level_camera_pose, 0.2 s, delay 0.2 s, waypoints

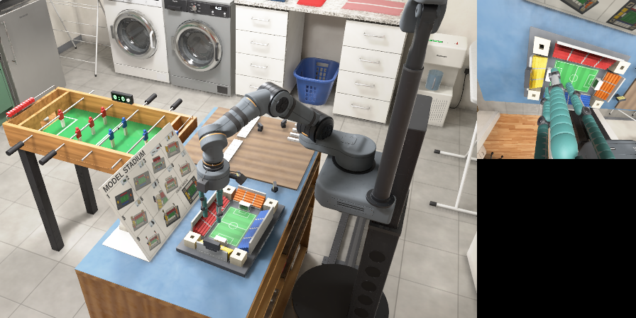R -73 1035 1092, -1 100 0, -52 -1 86, 43. Base. Camera 1173, 0 60 80, 100 -1 0
R482759523499600500448499586043 B500500500

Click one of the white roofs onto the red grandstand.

R485761549500600501452499588050 B500499500
